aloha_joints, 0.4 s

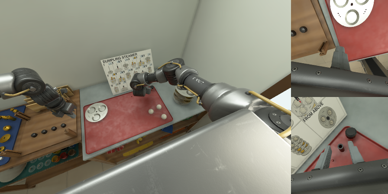R joints 71 11 -112 66 -68 -54 12, 647 -249 73, 56 -47 -68, -64 -77 0, 43. L joints 95 34 -115 99 -67 1 -55, 521 267 187, 0 0 -100, -50 -87 0, 0. Torso joints 861. Base. Head -22 54. Camera 118 -27 746, 54 -22 -81, -37 -93 0
[1.662, 0.589, -2.014, 1.733, -1.170, 0.017, -0.964, 0.00, 1.240, 0.194, -1.957, 1.158, -1.183, -0.939, 0.206, 0.39, 0.861, 0.000, 0.000, 0.000, -0.382, 0.948]

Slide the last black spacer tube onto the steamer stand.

[1.662, 0.589, -2.014, 1.733, -1.170, 0.018, -0.965, 0.00, 1.235, 0.190, -1.968, 1.136, -1.152, -0.931, 0.182, 0.30, 0.860, 0.000, 0.000, 0.000, -0.383, 0.948]
